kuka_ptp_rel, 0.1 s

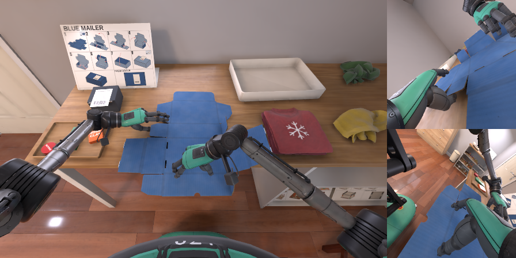R joints 20 29 -45 108 58 -71 -44, 336 -1 39, 0 1 -100, -1 100 1, 96, tips 15 -12 123, 24 106 124, 6 105 125, -10 40 66, -21 39 60. L joints 40 26 -33 39 118 -70 -107, 549 169 17, 17 -53 -83, -22 80 -56, 68, tips 16 -42 122, 24 -123 116, 4 -127 121, -10 -40 66, -21 -39 60. Torso joints 316. Base. Head 0 49. Camera 101 0 586, 62 0 -79, 0 -100 0

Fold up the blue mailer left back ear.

R: PTP_REL {A1 2.08, A2 -0.85, A3 0.60, A4 -3.47, A5 1.67, A6 -0.43, A7 -2.14}
L: PTP_REL {A1 -0.12, A2 0.09, A3 0.01, A4 0.25, A5 0.01, A6 0.07, A7 0.08}
L: GRIP(67.1)
L: SET_thumb({thumb_x -0.7, thumb_y 1.9, thumb_z 1.2})
